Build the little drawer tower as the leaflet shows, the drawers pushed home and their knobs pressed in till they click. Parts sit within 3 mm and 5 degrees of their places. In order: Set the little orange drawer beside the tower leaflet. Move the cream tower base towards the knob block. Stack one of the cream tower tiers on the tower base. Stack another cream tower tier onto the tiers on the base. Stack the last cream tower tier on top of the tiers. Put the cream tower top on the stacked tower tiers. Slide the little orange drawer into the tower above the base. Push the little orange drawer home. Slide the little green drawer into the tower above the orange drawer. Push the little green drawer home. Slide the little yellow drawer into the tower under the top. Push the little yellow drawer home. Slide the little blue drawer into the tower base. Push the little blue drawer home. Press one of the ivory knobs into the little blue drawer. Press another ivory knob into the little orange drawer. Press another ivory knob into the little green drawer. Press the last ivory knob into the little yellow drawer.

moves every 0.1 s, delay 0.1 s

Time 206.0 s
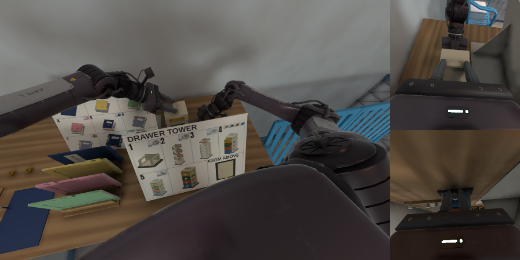C556 R501657360435574485522499402014e592585315 L485611357575564516522500402043e408543272

R495499498
R495499498
hold
hold
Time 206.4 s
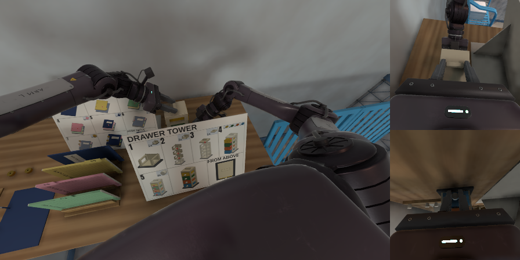C556 R500657360435574485522499402014e592585315 L485611357575564516522500402043e408543272

R499499499
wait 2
R498499499
R496499498
R494499498
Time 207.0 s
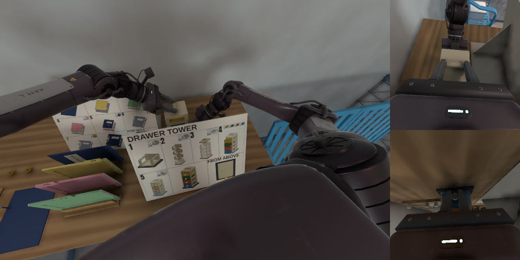C556 R499657360435574485522499402014e591586315 L485611357575564516522500402043e408543272

R493499497
R493500498501500501500
hold
hold
